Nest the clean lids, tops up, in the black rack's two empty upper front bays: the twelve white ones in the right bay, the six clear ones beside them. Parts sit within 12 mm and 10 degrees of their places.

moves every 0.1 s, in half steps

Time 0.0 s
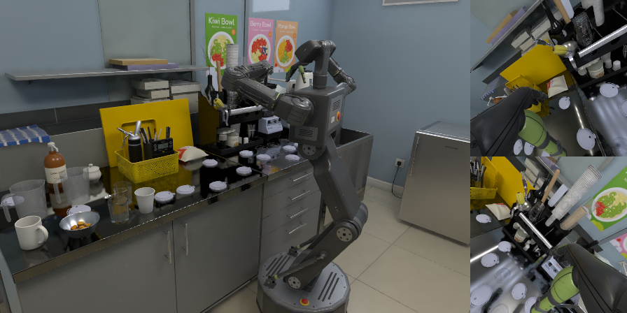C520 R596559771501600499415501552096t515488623i521606624m504606625r487607622l472604602e669562744 L517582692500600500586500449096t515512623i521394624m504394625r487393622l472396602e498541614

R500496497 L500498497
Rm500498500
Ri498500500m500481499r500489501l500498501
Ri496500500m500456485r500458494l502476507 L502498496
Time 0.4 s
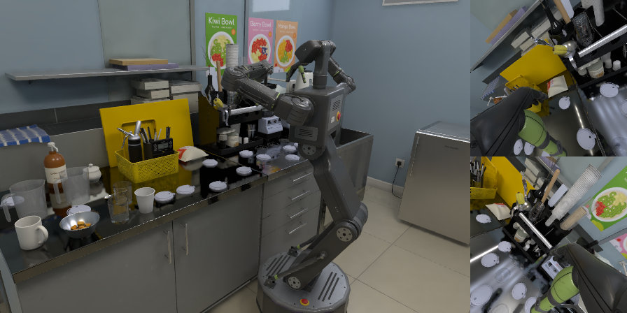C520 R596559771501600499415501552096t515488623i520606624m504593625r487599622l472602603e669562745 L517582693500600500586500449096t515512623i521394624m504394625r487393622l472396602e498541615

Ri495500500m502445462r502437467l506446496
Rm502460457r503450448l507439468
Ri498500500m502483470l505462455
R502498496m501496487l501489465
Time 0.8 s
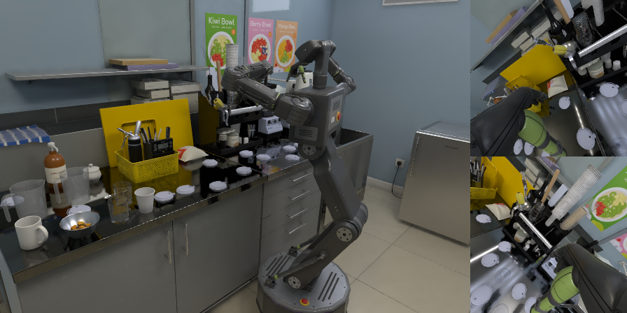C520 R596559771501600499415501552071t515488623i516605624m506544580r490539572l479537570e669562745 L517582692500600500586500449096t515512623i521394624m504394625r487393622l472396602e498541615

Rm500499494l500500486
Rm500500495r500501495l501500495
Rl501501497 L495498489
Rr500500498l501500499 L487498474
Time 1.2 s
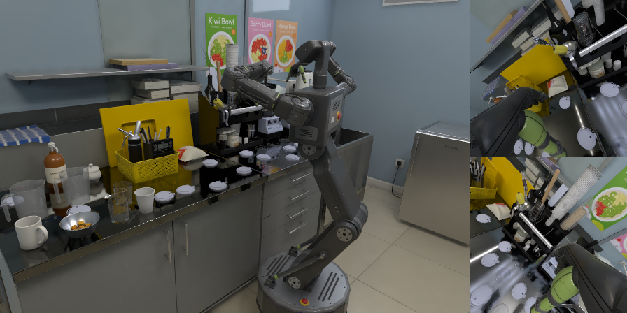C520 R596559771501600499415501552072t515488623i515605624m506544574r490540567l479538561e669562744 L517582691500600500586500449096t515512623i521394624m504394625r487393622l472396602e498541614

Rr500500499l500501499 L472498450
L457498425
L446498408
L443498402e479516393
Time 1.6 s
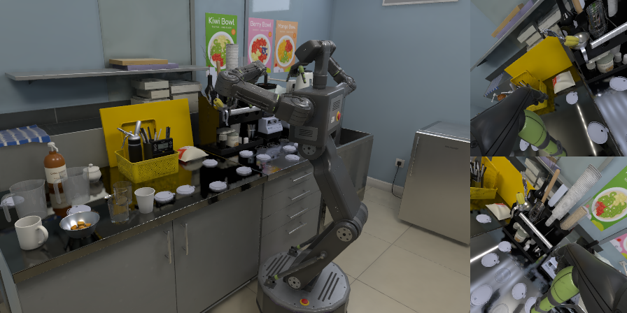C520 R596559771501600499415501552072t515488623i515605624m506544574r490540566l479539560e669562744 L507582675500600500586500449096t515512623i521394624m504394625r487393622l472396602e492544598

L443498405e488516391
L445498406
R501498499 L443498405
L443498405
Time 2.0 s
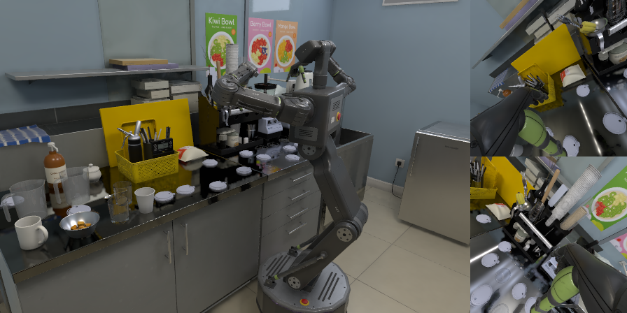C520 R596559771501600499415501552072t515488623i515606624m506544574r490540566l479539560e669562744 L494582655501600500586500449096t515512623i521394624m504394625r487393622l472396602e491549574

L443498405500500500500
L445498406e527528400
L455496424e528518422
L469498447
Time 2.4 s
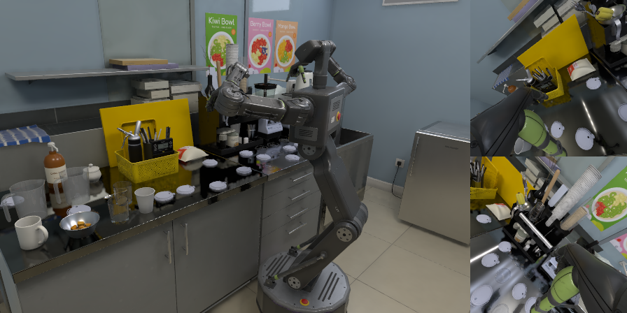C520 R596559771501600499415501552072t515488623i515606624m506544574r490540566l479539560e669562744 L484582637501600500586500449096t515512623i521394624m504394625r487393622l472396602e496555553

L484498471
L495498489
hold
hold
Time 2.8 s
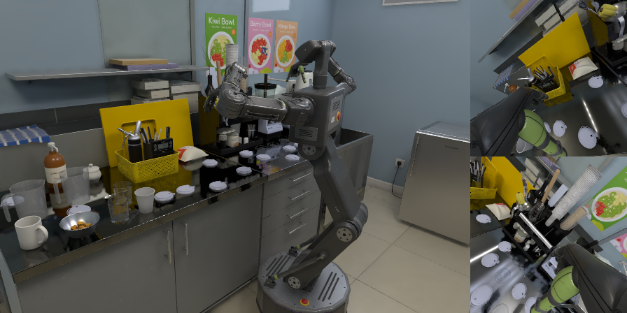C520 R596559771501600499415501552072t515488623i515606624m506544574r490540566l479539560e669562744 L482582635501600500586499449096t515512623i521394624m504394625r487393622l472396602e498556549

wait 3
L502496496
hold
L502498496
L502498496
hold
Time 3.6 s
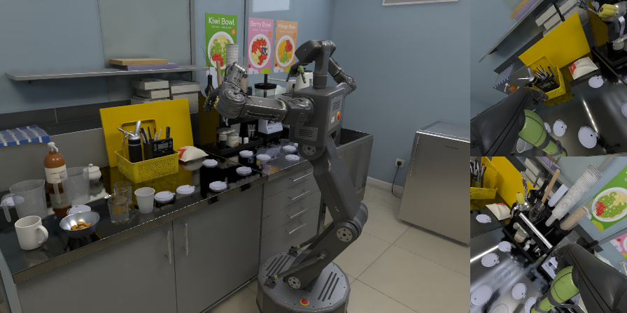C520 R596559771501600499415501552072t515488623i515606624m506544574r490540566l479539560e669562744 L482582635501600500586499449096t515512623i521394624m504394625r487393622l472396602e498556549

hold
B497497503
B493492508
B488487513
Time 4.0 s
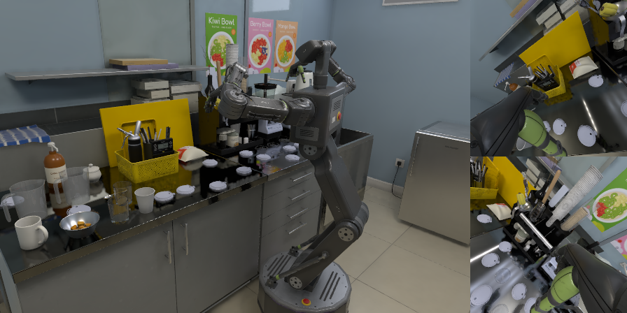C520 R595559771501600499414501551072t515488623i515606624m506544574r490540566l479539560e670562745 L484582633501600500587499450096t515512623i521394624m504394625r487393622l472396602e500556549

B483482518
B478477523
B475472528
B471467532
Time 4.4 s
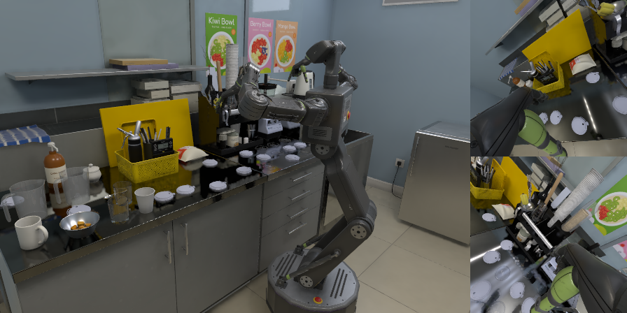C520 R600559774501600500410501544072t515488623i515606624m506544574r490540566l479539560e675562753 L499582628500600500590500457096t515512623i521394624m504394625r487393622l472396602e518556545

B467463536
B464459540
B462456543
B459453546
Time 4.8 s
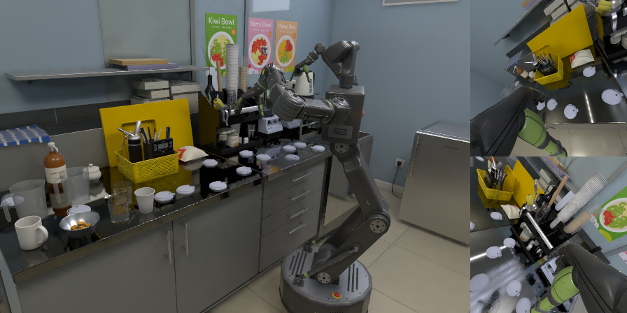C520 R604559780501600500406501533072t515488623i515606624m506544574r490540566l479539560e681562768 L522582623501600500595499468096t515512623i521394624m504394625r487393622l472396602e551556543

B457451548
B455448551
B454446552
B453445553
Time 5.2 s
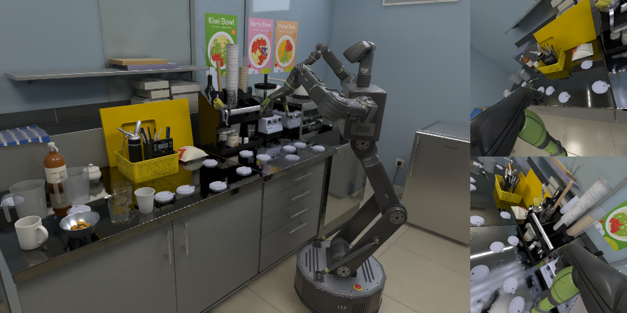C520 R609559789501600500402501518072t515488623i515606624m506544574r490540566l479539560e687562788 L552582621501600500599499483096t515512623i521394624m504394625r487393622l472396602e592556546

B453445553
B453445554
B454446553
B455447552
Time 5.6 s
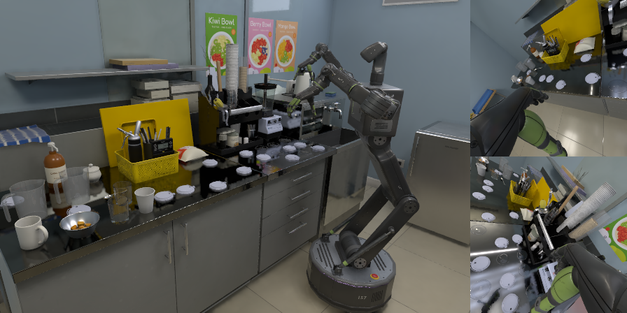C520 R613559799501600500400501502072t515488623i515606624m506544574r490540566l479539560e689562810 L584582624500600500600500499096t515512623i521394624m504394625r487393622l472396602e635556556

B456449550
B457451548
B459454545
B462457542
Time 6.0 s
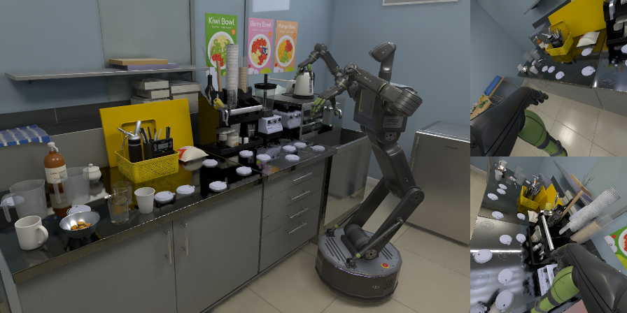C520 R615559808501600500401501487072t515488623i515606624m506544574r490540566l479539560e689562830 L611582631500600500599500513096t515512623i521394624m504394625r487393622l472396602e672556571

B465460539
B468464536
B472469531
B476473526
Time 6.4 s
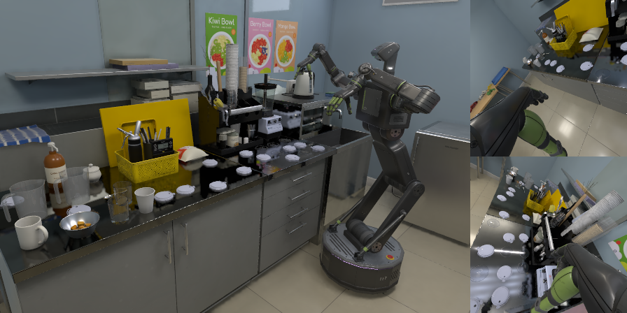C520 R616559815501600500403501477072t515488623i515606624m506544574r490540566l479539560e686562845 L630581638500600500597500524096t515512623i521394624m504394625r487393622l472396602e698556586

B480478522
B484483518
B489488512
B494493507
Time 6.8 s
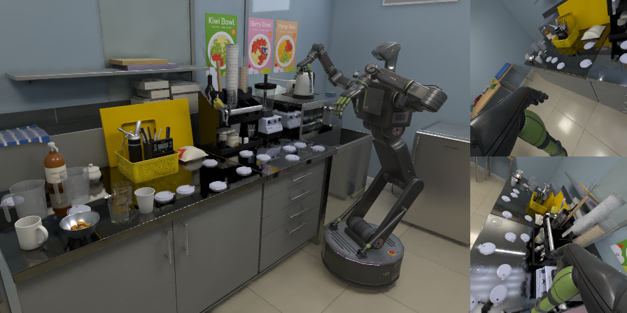C520 R615559817501600500404501473072t515488623i515606624m506544574r490540566l479539560e684562852 L638581642500600500596500528096t515512623i521394624m504394625r487393622l472396602e711556594

hold
hold
hold
hold
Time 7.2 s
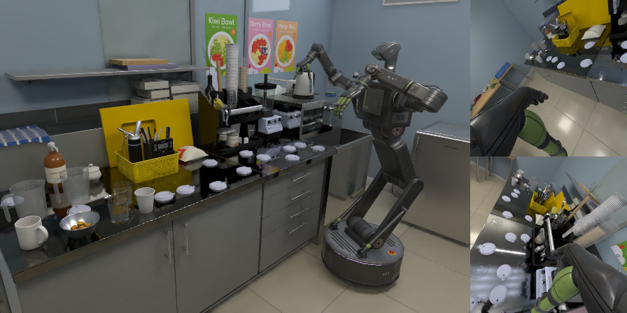C520 R614559816501600500404501472072t515488623i515606624m506544574r490540566l479539560e684562853 L638582641501600500596499528096t515512623i521394624m504394625r487393622l472396602e712556594

hold
hold
hold
hold
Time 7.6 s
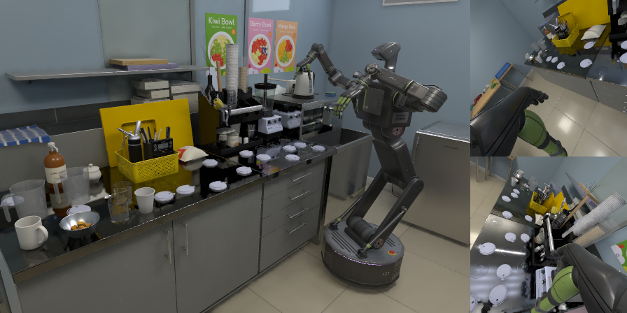C520 R615559817501600500404501472072t515488623i515606624m506544574r490540566l479539560e684562853 L638582641500600500596500528096t515512623i521394624m504394625r487393622l472396602e711556595

hold
R500512494500504500500
R497530491501508501500
R495554486503516500500
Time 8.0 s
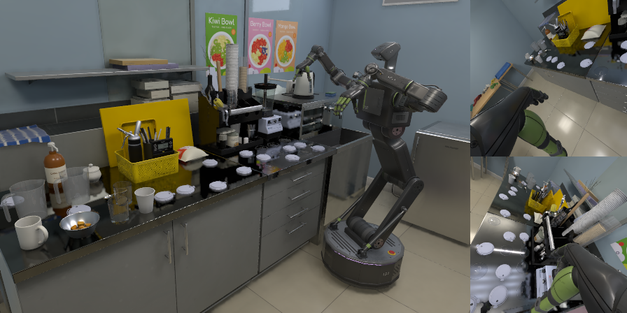C520 R614564816501600501403501477072t515488623i515606624m506544574r490540566l479539560e688560853 L638582641501600500596499528096t515512623i521394624m504394625r487393622l472396602e711556595

R492578477503522500500
R489592474503524500500
R487596474503526500500
R487596474504526502500
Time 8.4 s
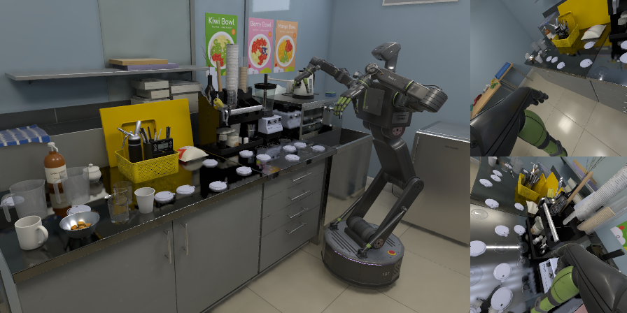C520 R611584811502600503400502495072t515488623i515606624m506544574r490540566l479539560e694557854 L638582641500600500596499528096t515512623i521394624m504394625r487393622l472396602e711556595

R487596474506526500500
R487598474504526499500
R487598474503526500500
R487596474504526502500
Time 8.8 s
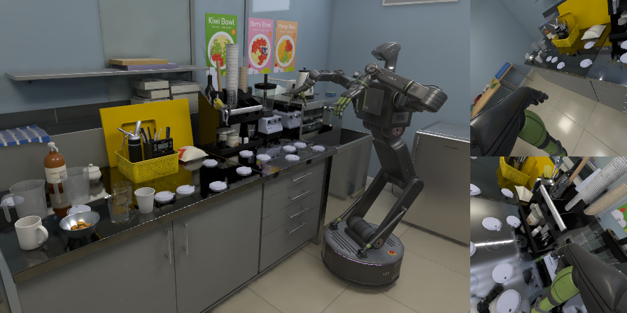C520 R608606805503600506401502514072t515488623i515606624m506544574r490540566l479539560e688559853 L638582641500600500596499528096t515512623i521394624m504394625r487393622l472396602e711556595

R487596474504526502500
R487596474504526502500
R487598474506526500500
R485598476506526500500
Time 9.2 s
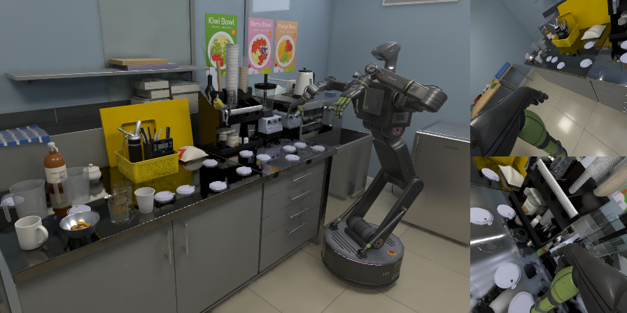C520 R605628800505600509406501533072t515488623i515606624m506544574r490540566l479539560e674571851 L638582641500600500596499528096t515512623i521394624m504394625r487393622l472396602e711556595

R485596476504526502500
R488596476504526502500
R488596476504526499500e450578459
R488594478504524499500
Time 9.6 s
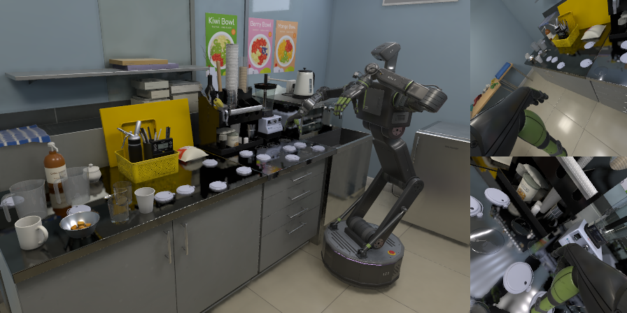C520 R601649795507599510414501551072t515488623i515606624m506544574r490540566l479539560e662588843 L638582641500600500596499528096t515512623i521394624m504394625r487393622l472396602e711556595

R491586481504520502500
R499568490
R500542497
R500518500
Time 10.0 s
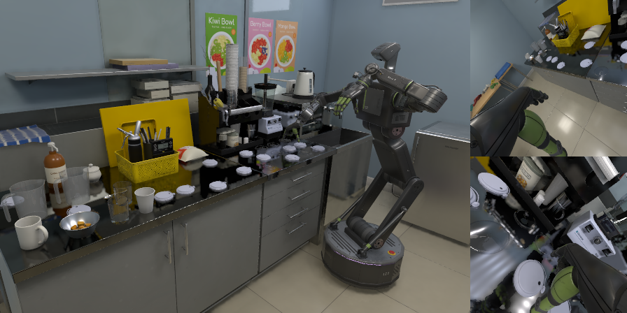C520 R600663793507599511418499557072t515488623i515606624m506544574r490540566l479539560e658598838 L638582641500600500596499528096t515512623i521394624m504394625r487393622l472396602e711556595

R503504500
hold
hold
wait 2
R503496500
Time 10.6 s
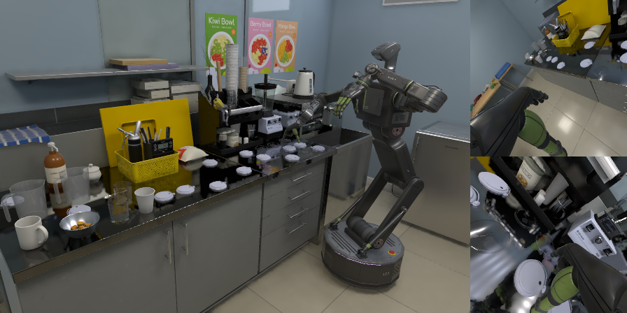C520 R601663793507599511417499556072t515488623i515606624m506544574r490540566l479539560e658599837 L638582641500600500596499528096t515512623i521394624m504394625r487393622l472396602e711556595

R503494500
hold
hold
hold
R500510500500498500500
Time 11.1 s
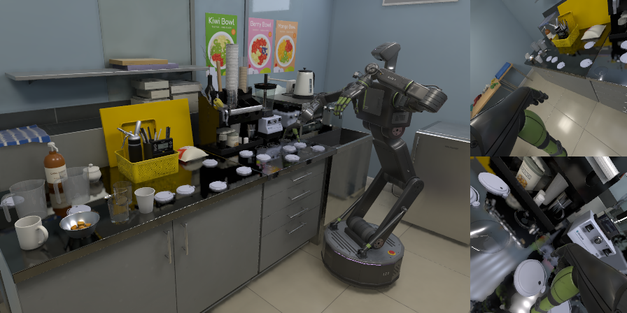C520 R601662793507599511417499556072t515488623i515606624m506544574r490540566l479539560e658598838 L638582641500600500596499528096t515512623i521394624m504394625r487393622l472396602e711556595

R499522499500496500500
R496538496500492500500
R493548498499490501500
R496542498499492501500
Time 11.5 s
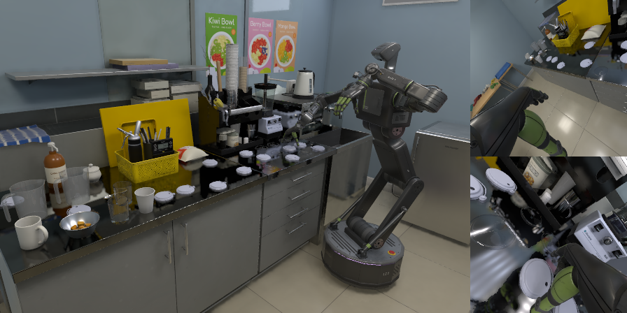C520 R599670792506599511415499552072t515488623i515606624m506544574r490540566l479539560e659601836 L638582641500600500596499528096t515512623i521394624m504394625r487393622l472396602e711556595

R500528500
R503514500
hold
hold
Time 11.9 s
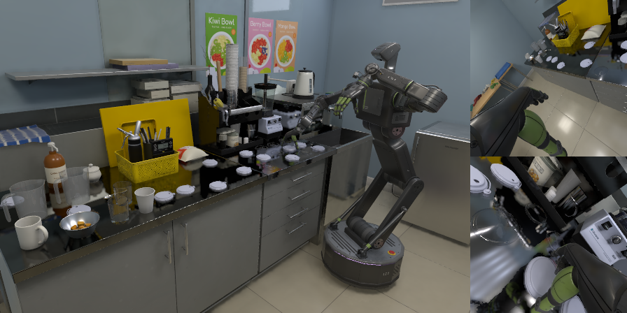C520 R599675792506599511414499551072t515488623i515606624m506544574r490540566l479539560e659603836 L638582641500600500596499528096t515512623i521394624m504394625r487393622l472396602e711556595

R500496500
hold
R500500500
R503504500
R503508500
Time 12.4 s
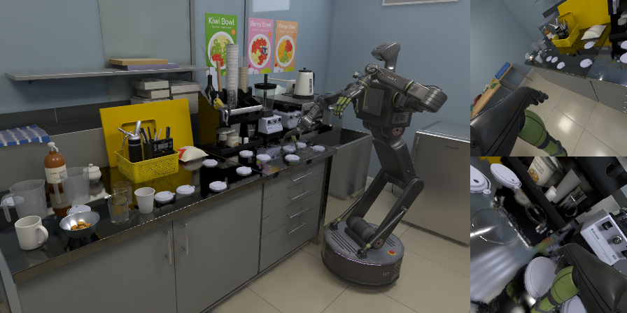C520 R599675792506599511414499551072t515488623i515606624m506544574r490540566l479539560e659603836 L638582641500600500596499528096t515512623i521394624m504394625r487393622l472396602e711556595

R500508500
R500506500501500499500
R501506499
R503498500500500500500
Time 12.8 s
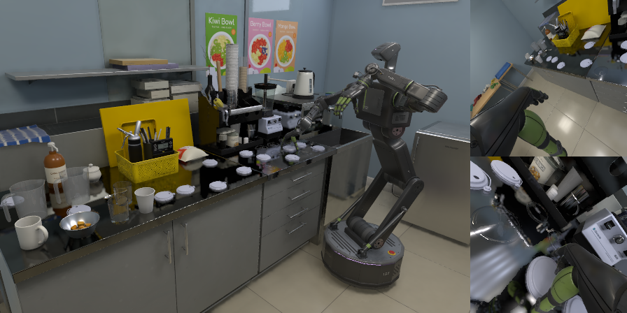C520 R599677792507599512414500551073t514487623i515606624m506544574r490540566l479539560e659604835 L638582641500600500596499528096t515512623i521394624m504394625r487393622l472396602e711556595

R503496500
hold
hold
Rt501501500
hold
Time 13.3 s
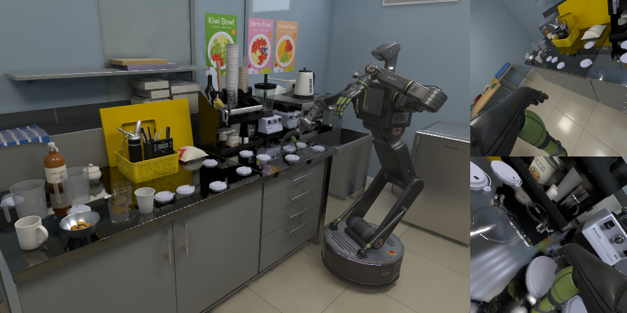C520 R599676792507599511414500551072t515487623i515606624m506544574r490540566l479539560e659604835 L638582641501600500596499528096t515512623i521394624m504394625r487393622l472396602e711556595

R503498500501500501500t501510502i500491502
R501496501t500517502i500488502
R500494500i500487501
Rt500506501i500497501r500500499l500500499
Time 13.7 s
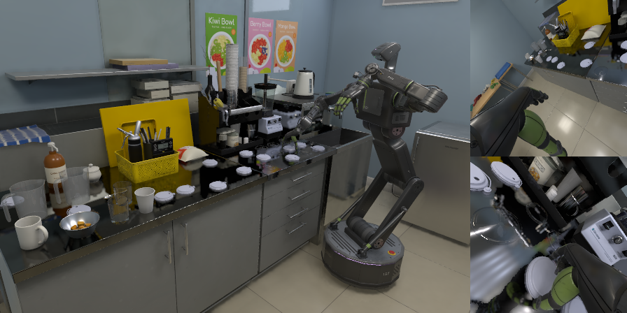C520 R599676792506599512414499551056t515498624i515596625m506544574r490540566l479539560e659604835 L638582641500600500596499528096t515512623i521394624m504394625r487393622l472396602e711556595

Rt501504501i500495501m500500497r500500497l500500498
Rl500500497
Rt501506501i500493501m500500497r500500497
R503494500m500500497r500500497l501501497
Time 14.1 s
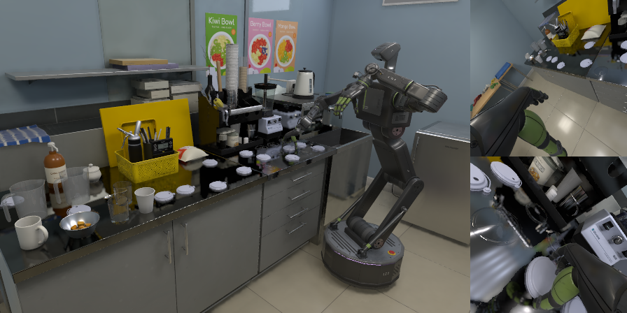C520 R599676792506599512414499551057t515498625i515595626m506544571r490540563l479539557e659604835 L638582641501600500596499528096t515512623i521394624m504394625r487393622l472396602e711556595

R504484499m500500497r500500497
R500464500m500500497l500501498
R496436501m500500497r500501498l500501498
R490412501500496503500
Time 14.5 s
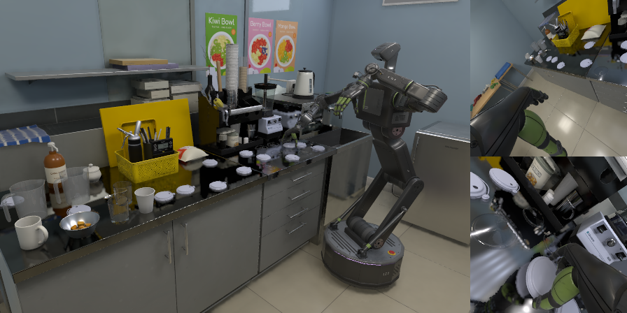C520 R598668792506599512414499551057t515498625i515595626m506544567r490540560l479540554e659601837 L638582641501600500596499528096t515512623i521394624m504394625r487393622l472396602e711556595

R479398501501490507500
R469394505501482510500
R457398507501478513500
R450402506502474514500
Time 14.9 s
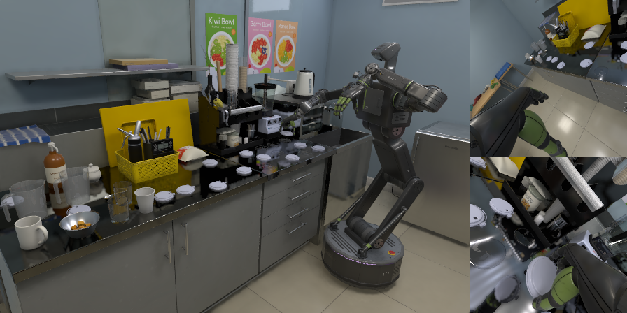C520 R591646793497599513409492540057t515498625i515595626m506544566r490541559l479541554e659592840 L638582641500600500596499528096t515512623i521394624m504394625r487393622l472396602e711556595

R446404507502474514500
R445402508501474516500t499506500r499501499
R445404508501474516500
R446404507502474517500e500470506
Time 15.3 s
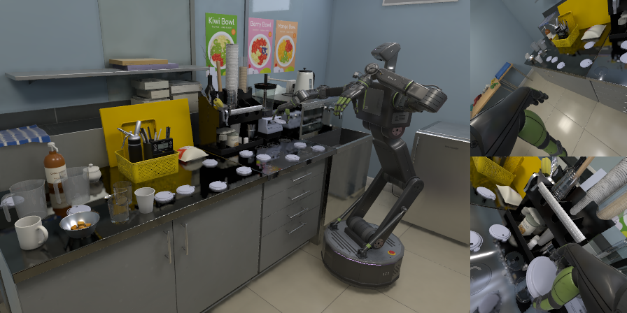C520 R578626795484598513404482521056t514498624i515595626m506544566r490542559l479541553e660586843 L638582641501600500596499528096t515512623i521394624m504394625r487393622l472396602e711556595

R445404508502474517500
R445406508501474516500
R446408507501474516500
R453418506502478514500
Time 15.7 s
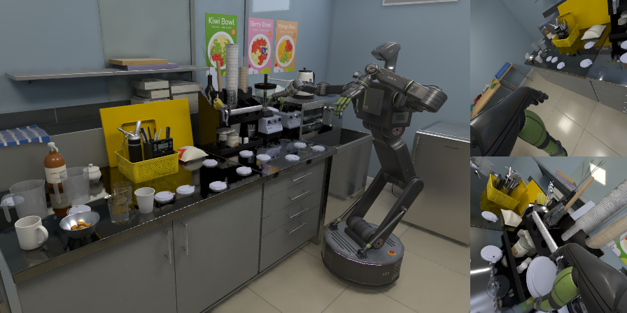C520 R565606796471595509404471502056t514498624i515595626m506544566r490542559l479541553e659581843 L638582641500600500596499528096t515512623i521394624m504394625r487393622l472396602e711556595

R467438503501484510500
R482462504501490507500
R494482503
hold
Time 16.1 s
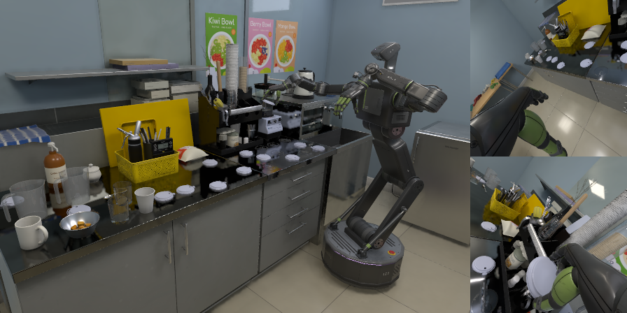C520 R559597797465594508406466494056t514498624i515595626m506544566r490542559l479541553e657581842 L638582641501600500596499528096t515512623i521394624m504394625r487393622l472396602e711556595

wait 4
R503498497
hold
hold
R503498500
hold
hold
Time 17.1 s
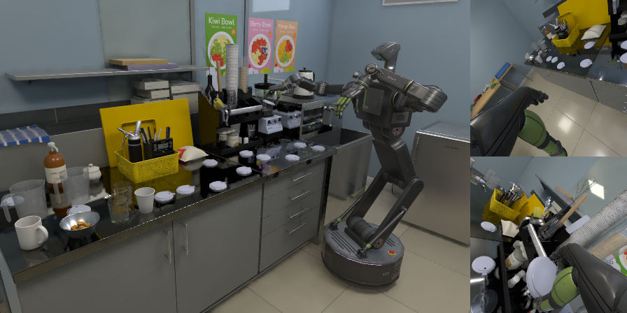C520 R559597797465593508406466494056t514498624i515595626m506544566r490542559l479541553e657581842 L638582641500600500596499528096t515512623i521394624m504394625r487393622l472396602e712556595

R496496507500500497500
R484494518500500494500
R464492534499502490500
R445490552500502486500
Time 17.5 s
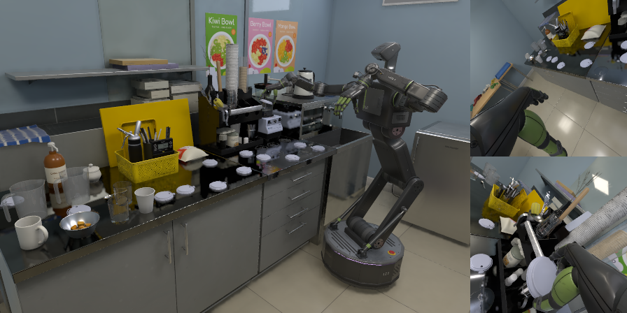C520 R553597803471595508404471495056t514498624i515595626m506544566r490542559l479541553e654581840 L638582641500600500596500528096t515512623i521394624m504394625r487393622l472396602e711556595

R433488566502504482500
R430488569502504479500
R436488563502502482500
R445488555502502484500t501506501
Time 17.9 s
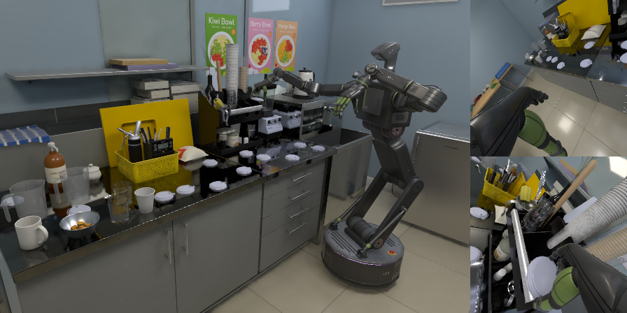C520 R539595817486599509401486496056t514498624i515595626m506544566r490542559l479541553e641579828 L638582641501600500596499528096t515512623i521394624m504394625r487393622l472396602e711556595

R455490545503504486500
R466492534502502490500
R480494522503502494500
hold
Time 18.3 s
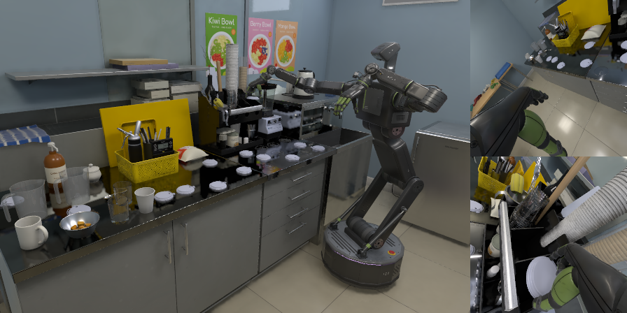C520 R532594823493599510400494498056t515498624i515595626m506544566r490542559l479541553e632571816 L638582641501600500596499528096t515512623i521394624m504394625r487393622l472396602e712556595

hold
R504496502
hold
R501498501
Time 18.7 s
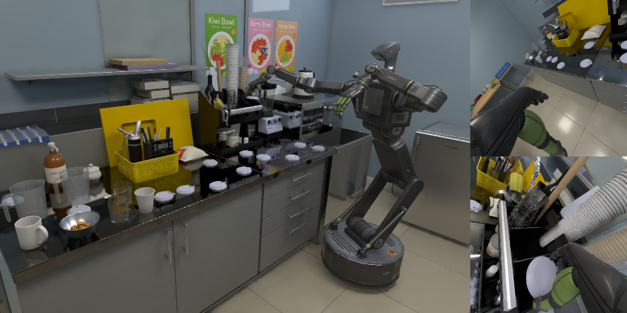C520 R532594824493599511400493498056t515498624i515595626m506544566r490542559l479541553e631571816 L638582641500600500596500528096t515512623i521394624m504394625r487393622l472396602e712556595

R497500503
R497506503
R500514500
R503524500
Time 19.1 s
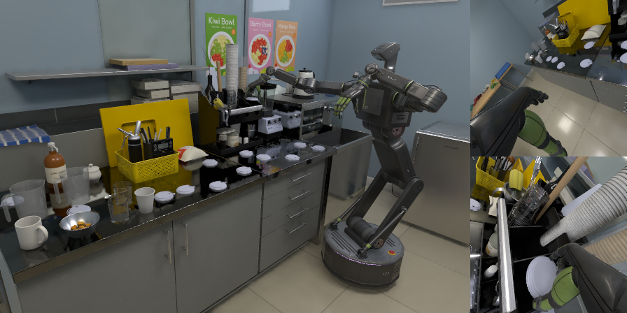C520 R531597824493599511400493498056t515498624i515595626m506544566r490542559l479541553e631571815 L638582641501600500596499528096t515512623i521394624m504394625r487393622l472396602e712556595

R503532500
R501540499
R501552499501500499500
R503562500
